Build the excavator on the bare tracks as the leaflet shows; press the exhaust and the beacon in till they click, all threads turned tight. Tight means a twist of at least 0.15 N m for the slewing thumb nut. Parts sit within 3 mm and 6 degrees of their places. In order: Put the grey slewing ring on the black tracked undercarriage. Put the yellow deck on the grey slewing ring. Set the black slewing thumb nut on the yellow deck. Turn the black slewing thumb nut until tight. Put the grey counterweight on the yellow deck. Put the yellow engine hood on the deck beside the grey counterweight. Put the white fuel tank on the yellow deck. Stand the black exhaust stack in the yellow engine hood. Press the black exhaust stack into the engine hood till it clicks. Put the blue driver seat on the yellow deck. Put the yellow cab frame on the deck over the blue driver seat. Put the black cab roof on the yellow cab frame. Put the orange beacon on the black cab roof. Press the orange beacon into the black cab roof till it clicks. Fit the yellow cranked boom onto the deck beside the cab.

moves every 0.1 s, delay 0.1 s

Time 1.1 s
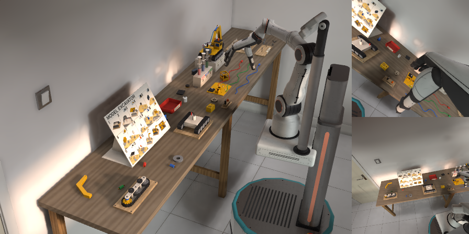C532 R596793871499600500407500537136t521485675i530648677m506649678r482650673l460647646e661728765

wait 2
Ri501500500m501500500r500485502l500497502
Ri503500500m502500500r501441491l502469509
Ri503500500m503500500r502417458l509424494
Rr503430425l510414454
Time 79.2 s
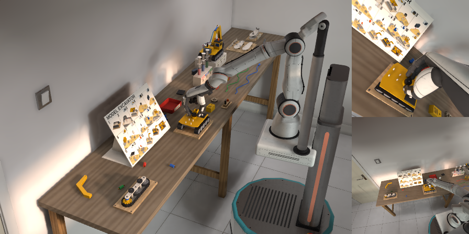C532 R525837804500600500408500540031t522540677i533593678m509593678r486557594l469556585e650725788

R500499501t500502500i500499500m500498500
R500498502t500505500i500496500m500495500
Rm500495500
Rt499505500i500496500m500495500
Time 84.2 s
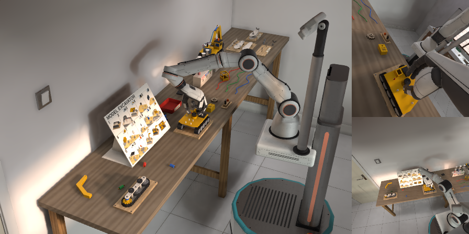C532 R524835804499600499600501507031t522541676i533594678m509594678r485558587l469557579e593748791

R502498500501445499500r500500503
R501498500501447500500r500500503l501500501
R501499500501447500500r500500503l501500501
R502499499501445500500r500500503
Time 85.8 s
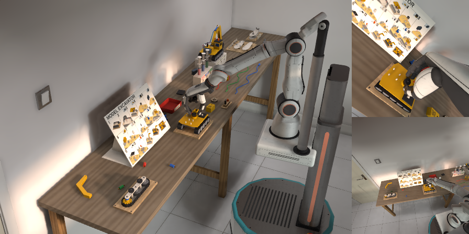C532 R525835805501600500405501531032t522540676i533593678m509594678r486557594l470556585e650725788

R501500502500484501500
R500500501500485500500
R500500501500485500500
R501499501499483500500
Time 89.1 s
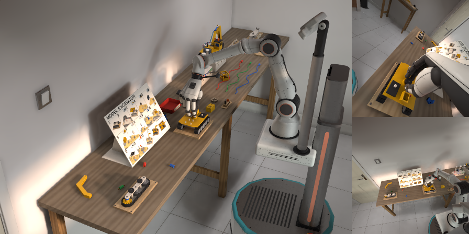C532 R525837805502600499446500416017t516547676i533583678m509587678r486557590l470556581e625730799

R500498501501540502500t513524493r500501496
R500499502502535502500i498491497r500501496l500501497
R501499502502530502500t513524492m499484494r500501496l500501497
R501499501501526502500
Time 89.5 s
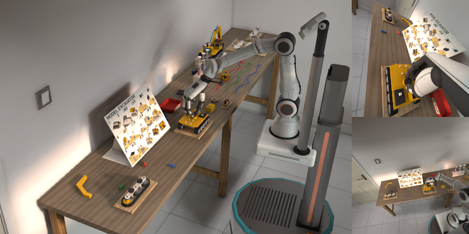C532 R525837804501600499407501463016t515548676i534583677m509587678r486558585l470557577e641726792

R500499501501518501500t514523492i496489496m499485494r500501496l500501497
R500499502502508501500
hold
Rt510523492r499502499l500501499
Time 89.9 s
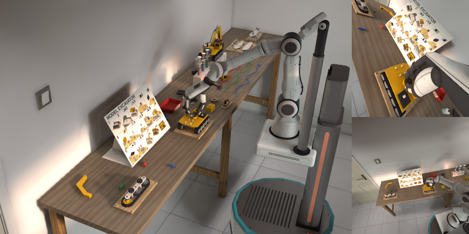C532 R525837804500600499401500487015t519548676i534582677m509588678r486559581l469558574e647725790

hold
R500499504500505500500
R500499504500512500500
R500499503501516500500
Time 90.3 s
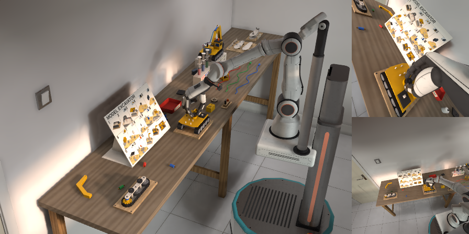C532 R525837804500600500400500491016t521548676i534582677m509588678r485560580l469559573e647725789

R500499503501517500500
R500499503500517500500
R501498504500516500500t503521493m499483493r500501499
R502498505501516500500
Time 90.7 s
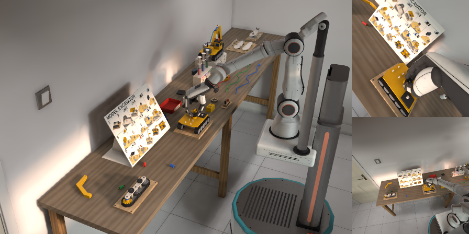C532 R525837803500600499401500514014t526549676i533580677m509588678r485560580l469559573e650725788

R502498504501517500500
R502499504501516499500
R502499505501510499500t502521493i499493498m499481492
Rt498518494m499481491
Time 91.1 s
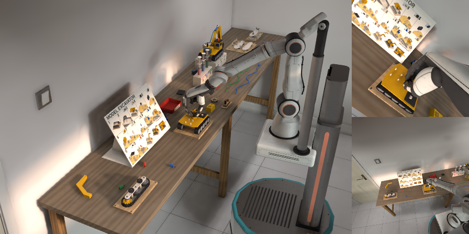C532 R524837803499600499406500534012t528551675i533579677m509589679r486561579l469559572e650725788

hold
Rt496518494i498496498
Rt497512496i499497499m498487495
Rt500503499i500499500m500497499
Rt500499500i501501500m500501500
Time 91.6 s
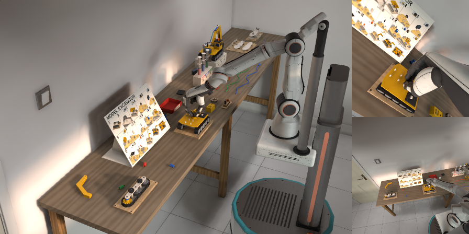C532 R524837803499600499408500539011t528551676i533579677m509589679r486561579l469559572e650725788

Rt500499500i500501500m500501500
R503499505t499498500i499502500m500501500
Rt499498500i499502500m500502500
Rt497493500i500509500m500506499r500499502l500499502
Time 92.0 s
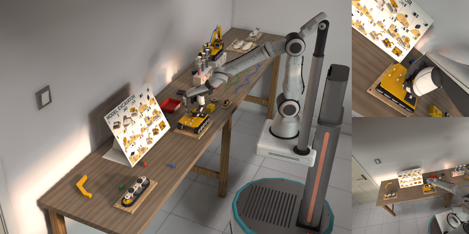C532 R525836804499600499408500539016t529549676i534581677m510591679r486561579l469559572e650725788

Rt494491501i500511500m499504499r501495505l500500504
Rt494493501i499511500m499501499r500497508l501498505
Rt496497500i499505500r500499505l502497508
Rt498500500i500500501r500500504
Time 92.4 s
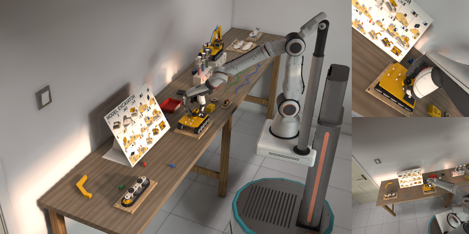C532 R525836805500600500408500540033t523540677i533594678m509595678r486557586l469558577e650725788

Rm500499500r500500503l500500504
Rt499500500r500500503l500500503
Rr500500503
Rr500500503
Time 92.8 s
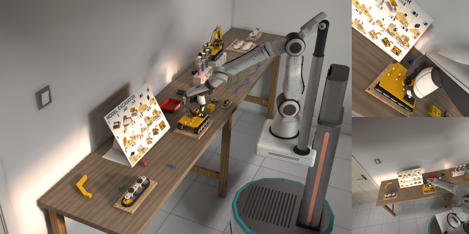C532 R525836805500600500408500540032t522540677i534593678m509594678r486557590l469556583e650725788

Rr500500503
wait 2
Rt500496500i500504499m500503499
Rt500490500i500509499m500509499
R501498500t500486500i500514500m500514500
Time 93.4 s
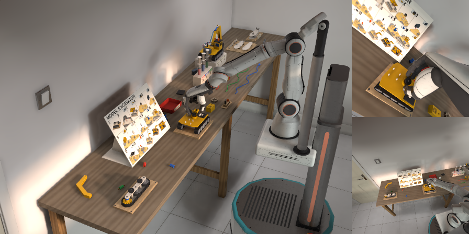C532 R525836805500600500408500540032t522540676i534593678m509594678r486557593l470556584e650725788

Rt500488500i500512500m500512500
hold
R500500501
hold
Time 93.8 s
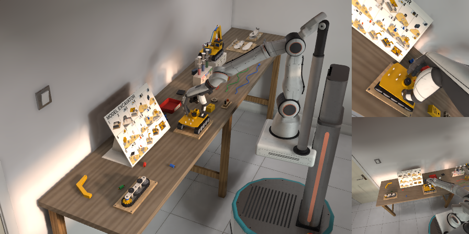C532 R525836805500600500408500540062t521525676i534608678m509608677r486557593l470556584e650725788

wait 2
R501499500
R501497500
R501492500
R501487500
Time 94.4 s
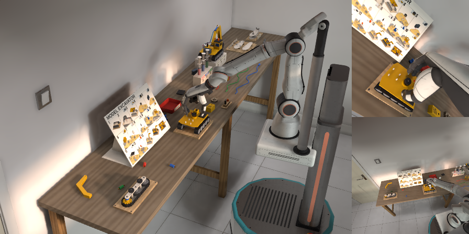C532 R525836805500600500408500540064t521524676i534609678m509609677r486557593l470556584e650725788

R501483501
R501483501
R500489501
hold
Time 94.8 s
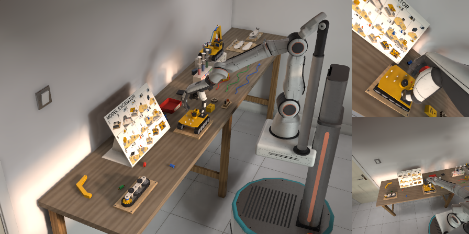C532 R525830805500600500408500540064t521524676i534609678m509609677r486557593l470556584e653725788

hold
R501500500
B500499500
B500494500
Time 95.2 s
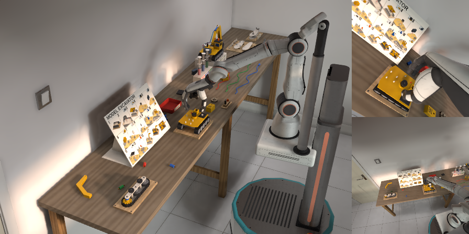C532 R525829805500600500408500540064t521524676i534609678m509609677r486557593l470556584e653725788

B501486500
B501477500
B502469500
B502460500
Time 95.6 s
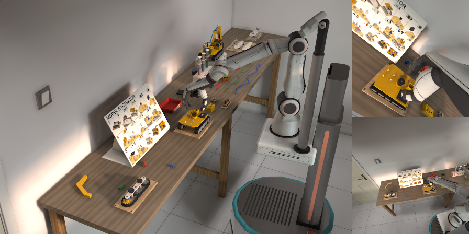C532 R527829810500600500408500540064t521524676i534609678m509609677r486557593l470556584e655725793

B502453500
B503448500
B503443500
B503438500
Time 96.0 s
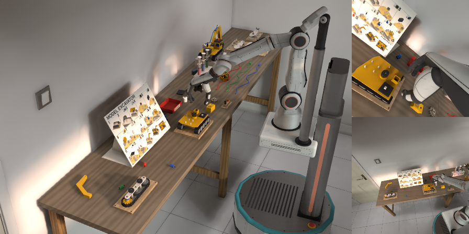C532 R533829829500600500408500540064t521524676i534609678m509609677r486557593l470556584e662725812

B503433500
B504431500
B504430500
B503431500
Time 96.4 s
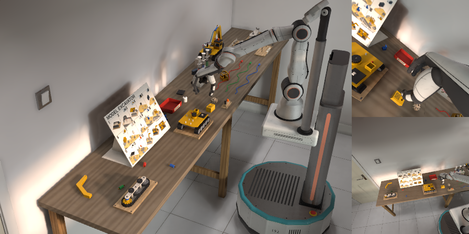C532 R542829856500600500408500540064t521524676i534609678m509609677r486557593l470556584e671725839

B503430500
B503434500
B504436501
B503440501
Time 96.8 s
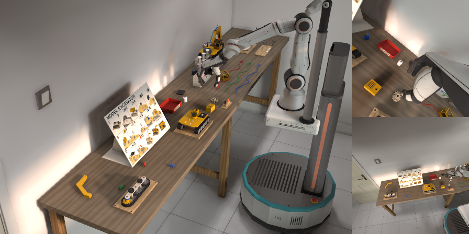C532 R552829884500600500408500540064t521524676i534609678m509609677r486557593l470556584e680725867

B503446500
R501499500 B502453499
B502460500
B502467500
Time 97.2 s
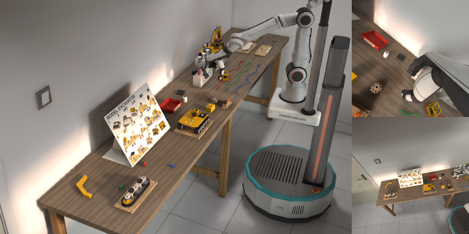C532 R560829907500600500408500539064t521524676i534609678m509609677r486557593l470556584e688725889

B502476500
B501484500
B500493500
hold
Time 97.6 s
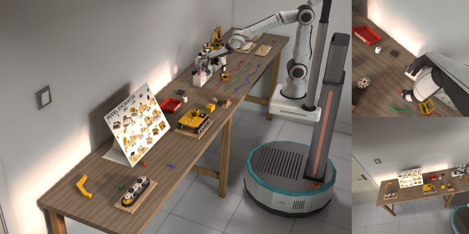C532 R563829917500600500408500539064t521524676i534609678m509609677r486557593l470556584e692725900

hold
R500489500500498500500
R500476502500495500500
R498464506500492499500
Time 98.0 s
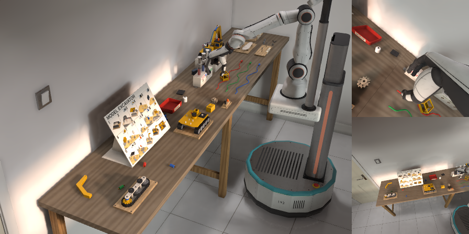C532 R563827917500600500408500538064t521524676i534609678m509609677r486557593l470556584e692725901

R496457511500490498500
R492454519499488498500
R489458526499486499500
R484465535499485499500
